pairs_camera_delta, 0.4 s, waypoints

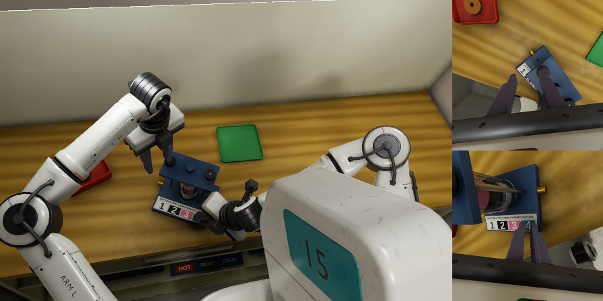R -69 188 996, -48 20 86, 68 70 22, 12. L -170 28 898, -11 53 84, 74 -52 42, 45. Camera 990, 11 -52 -85

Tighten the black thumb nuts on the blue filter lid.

R: position x=-3 y=+2 z=+9 rotation rx=+0.0 ry=-0.3 rz=+0.2 grip=-10 | L: position x=+27 y=-15 z=+13 rotation rx=+1.8 ry=-5.1 rz=-8.2
